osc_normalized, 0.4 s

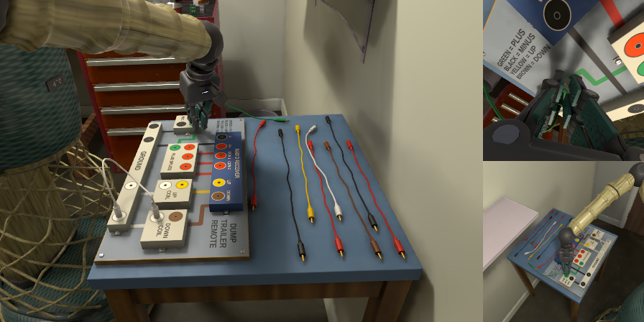R 536 64 59, -24 25 -94, -72 -69 0, 10. Camera 850 -690 493, -21 79 -58, 97 23 -3

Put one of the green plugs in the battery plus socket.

[-0.002, -0.001, -0.004, -0.012, -0.004, 0.002, 0.64]
